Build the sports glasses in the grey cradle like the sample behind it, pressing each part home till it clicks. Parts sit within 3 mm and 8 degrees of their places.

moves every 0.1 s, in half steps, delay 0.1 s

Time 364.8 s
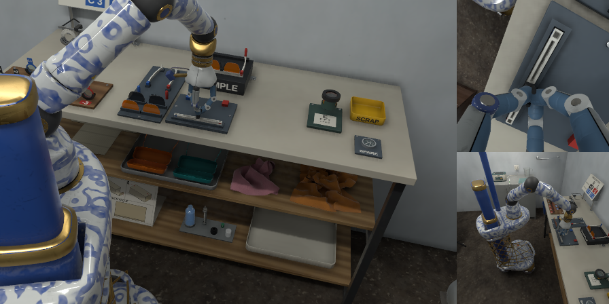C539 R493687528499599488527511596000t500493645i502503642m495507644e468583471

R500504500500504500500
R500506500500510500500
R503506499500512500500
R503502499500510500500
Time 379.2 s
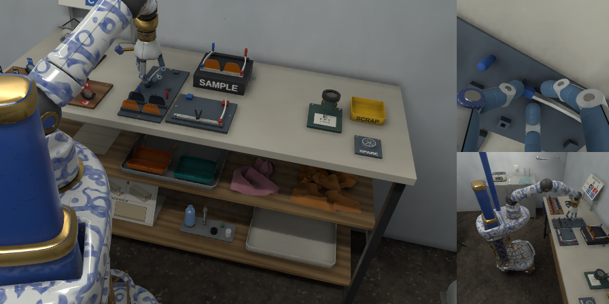C539 R448692576501600499521501598022t500480647i516509647m484510647e449596503

Ri495497500m504497500
Ri495497500m504497500
Ri495497500m504498500
Ri495497500m505498500
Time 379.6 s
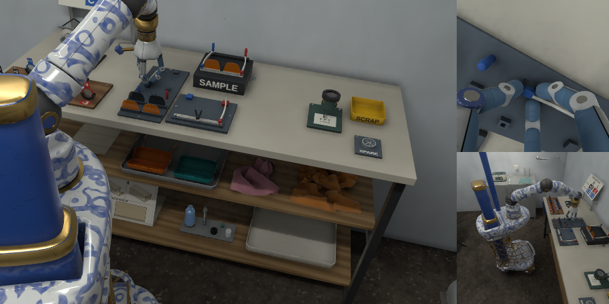C539 R448692576501600499521501598016t500479647i511506647m487507647e449596503

Ri495497500m505498500
Ri499500499m505497500
R500498500t500513494i483490488m516491489
R500486500t500526485i469482472m530483473
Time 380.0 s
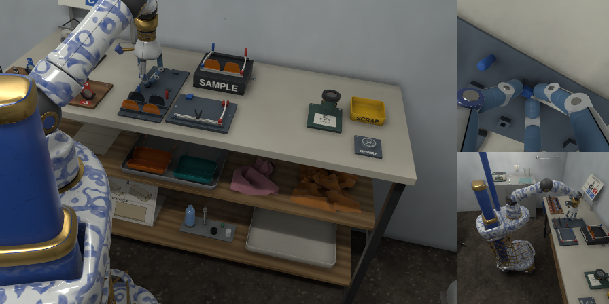C539 R448692576501600499521501598012t500478647i509505648m491505648e449596503

R501472498t500529483i466481468m532482469
R505462491t500525487i470483474m527484476
R511458481t500524487
R522462462e516466463
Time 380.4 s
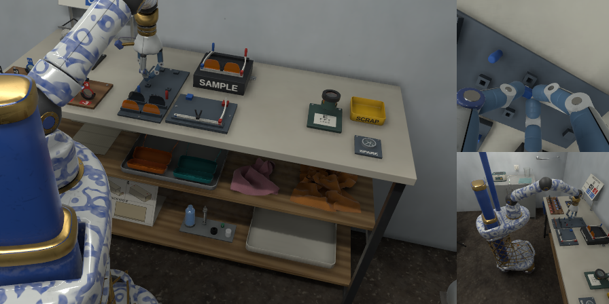C539 R449686575501600499522501598008t500481645i507504646m493504646e448593501

R532470444e523462451
R545482426t500526486i469482472m528483474e526458443
R552492417497500501500t500529483i466480467m531481469e526458439
R555496412t500530481i464480464m533480467e524462438
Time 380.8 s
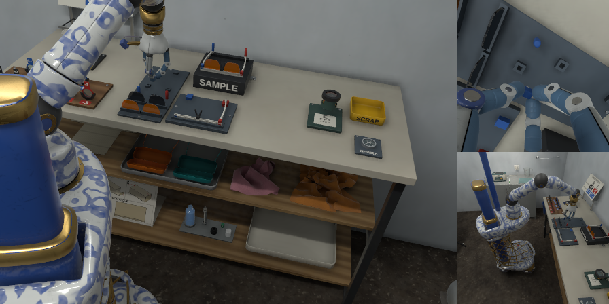C539 R457680562501600499521501598008t500481645i507504646m493504646e453585491

R555498412t500533479i462478459m535479462e521466436
R553498411e516468436
R552500413e513472441
R546506425497500501500m535478462e512482451
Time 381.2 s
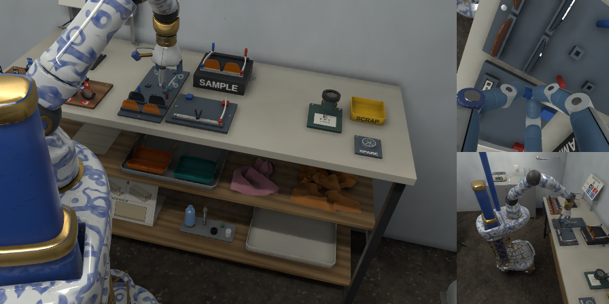C539 R467680546501600499521501598007t500481645i507504646m493505645e457577477

R537516440e512494468
R524526463e513502485
R512532479498500499500e513508498
R505530491
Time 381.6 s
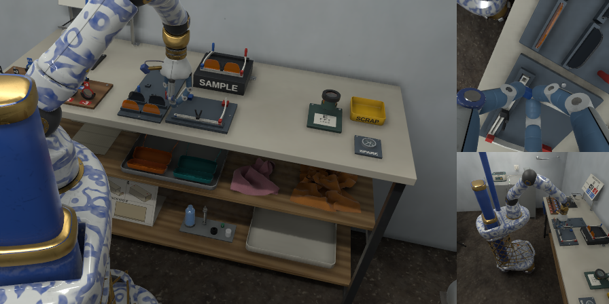C539 R475683533500600498521502598007t500481645i507504646m493505645e460574469

R502522497
R500512500
hold
hold
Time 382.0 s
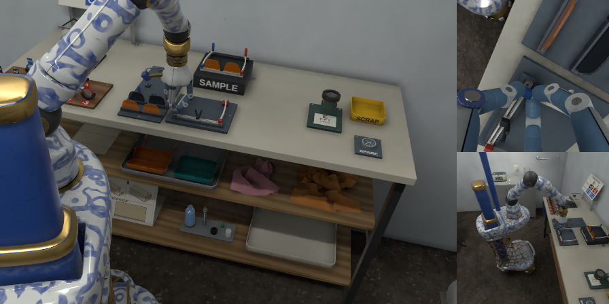C539 R476688531501600497521503598007t500481645i507504646m493505645e462576470

hold
R500500500502502501500
R500502500503504502500
R500504500
R500506500
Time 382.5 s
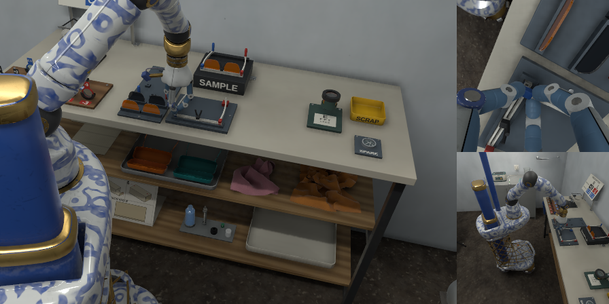C539 R476689532500600498523502597007t500481645i507504646m493505645e462576470

R500508500
R500510500
R500512500
R500512500
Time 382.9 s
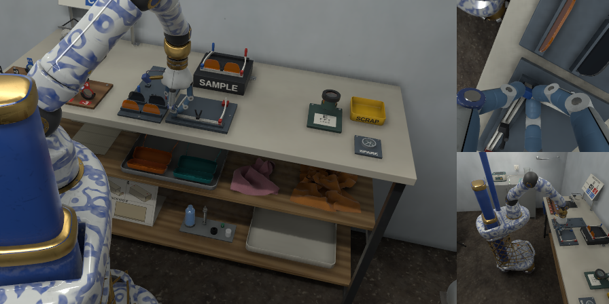C539 R476690532500600499523501597007t500481645i507504646m493504645e462577470

R500516500
R500522500
R501526498
R501528498
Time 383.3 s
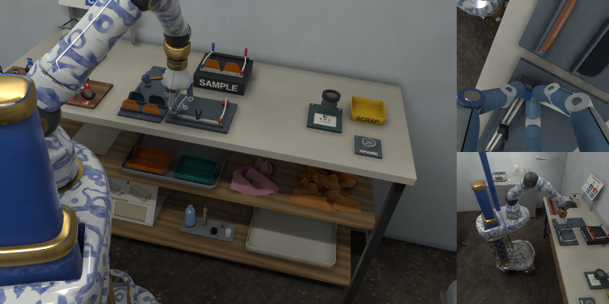C539 R476691532500600499523501597007t500481645i507504645m493504645e463577471

R501528498
R501526498
R501518498
R501508498
R499500497
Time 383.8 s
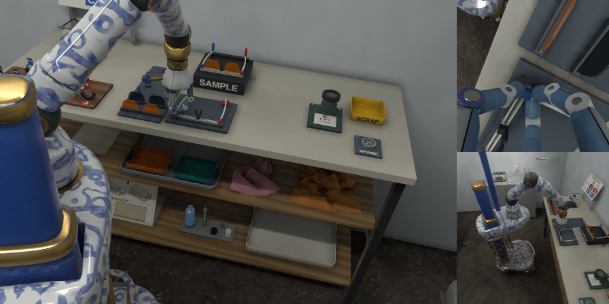C539 R476691532500600499523501597007t500481645i507503645m493504645e463578471

R498492499
R500492500
R500494500
hold
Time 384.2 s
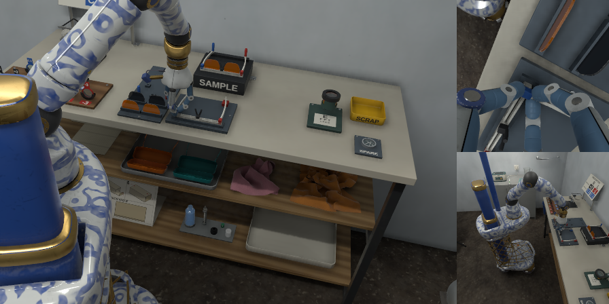C539 R476690532500600499523501597007t500481645i507503645m493504645e462577471

Rt500533478m536479462
Rt500526485i469482472m529483473
R500502500t500509496i488493493m511493493
R500506500t500499500i499500500m499500500
Rt500499500i501500500
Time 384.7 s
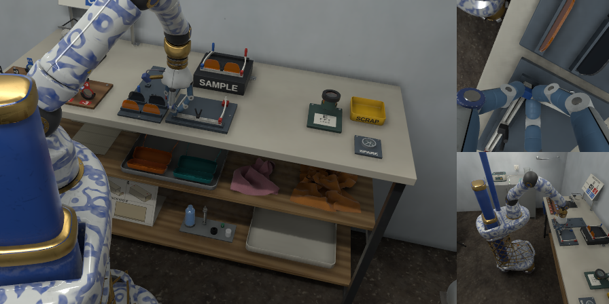C539 R476690532500600499523501597008t500481645i507504646m493505645e462577470

R500502500t500499499i501501499m499500499
Rt500499499i501501499m499501499
R500498500t500495500i506504499m494504500
R500482500t500491501i514508500m487508501
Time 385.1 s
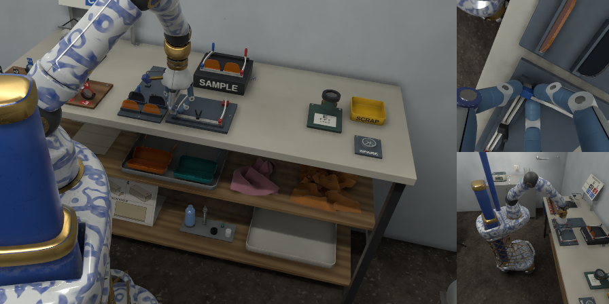C539 R476691532500600499523501597013t500478645i509505646m490505645e462577471

R496464500t500493501
R483462502t500497501i508505501m492504501
R465470501500498500500t500502501
R442480501t500504500e472478496
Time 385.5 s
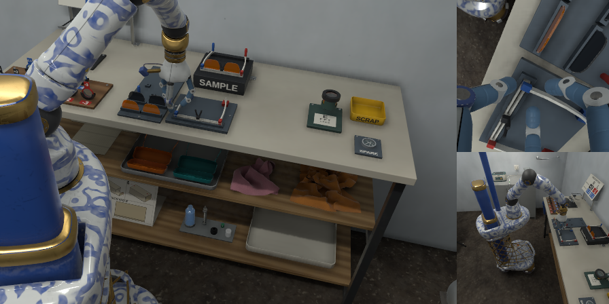C539 R473684532500600499523501597037t500470646i521512646m479512646e460574469

R424490500499498497500t500504500e468478503
R428502500
R446510501500498500500
R470518499
